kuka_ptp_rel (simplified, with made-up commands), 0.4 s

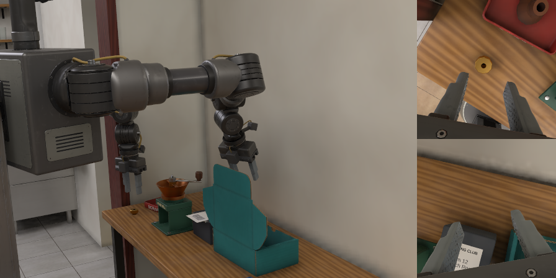R joints 91 18 -110 82 -55 -15 -39, 668 -134 199, 41 9 -91, 20 -98 0, 60. L joints 86 35 -119 88 -57 -3 -27, 541 306 93, 3 -1 -100, 18 -98 2, 45. Torso joints 893. Base. Camera -558 -1293 664, 67 72 -20, 73 -68 -4

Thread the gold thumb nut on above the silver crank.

R: PTP_REL {A1 0.05, A2 -0.02, A3 0.02, A4 0.17, A5 -0.10, A6 -0.10, A7 0.16}
L: PTP_REL {A1 -2.10, A2 -1.05, A3 0.22, A4 -3.53, A5 -0.15, A6 1.13, A7 2.02}
